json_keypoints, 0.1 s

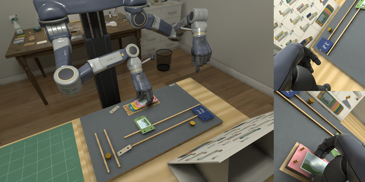R 419 76 49, 1 -1 -100, 100 -2 1, 41, tips 14 19 124, 24 74 125, 6 76 125, -10 42 57, -22 42 52. L 446 343 162, 0 0 -100, -91 42 0, 30, tips 15 -15 124, 15 -78 125, 6 -43 74, -10 -40 66, -21 -40 59. Base. Camera 955 -198 571, -73 31 -61, 44 90 -6
{"right": {"points": [417.5, 77.4, 169.1, 387.9, 76.7, 48.9, 449.2, 75.8, 49.4], "thumb": [14.1, 18.7, 124.2], "index": [23.6, 73.9, 125.1], "middle": [6.2, 76.3, 125.5], "ring": [-10.3, 42.1, 57.4], "little": [-22.2, 41.8, 51.9]}, "left": {"points": [445.9, 343.6, 282.0, 422.8, 354.1, 162.0, 468.5, 332.8, 162.0], "thumb": [15.4, -15.4, 124.3], "index": [15.2, -78.2, 125.3], "middle": [6.4, -43.5, 73.6], "ring": [-10.2, -40.4, 65.7], "little": [-21.4, -39.6, 58.9]}, "base": [0.0, 0.0, 0.000]}

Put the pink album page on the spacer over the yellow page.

{"right": {"points": [417.4, 77.6, 169.2, 382.7, 77.0, 48.9, 454.3, 75.9, 49.6], "thumb": [15.1, 12.7, 124.3], "index": [23.6, 80.9, 125.0], "middle": [6.2, 81.3, 125.5], "ring": [-10.3, 41.1, 62.4], "little": [-21.0, 39.9, 56.9]}, "left": {"points": [445.9, 343.5, 282.0, 421.9, 354.4, 162.1, 469.4, 332.2, 162.0], "thumb": [15.4, -13.4, 124.3], "index": [15.2, -80.2, 125.3], "middle": [6.4, -43.5, 74.6], "ring": [-10.2, -40.4, 66.7], "little": [-21.5, -38.6, 59.0]}, "base": [0.0, 0.1, 0.000]}
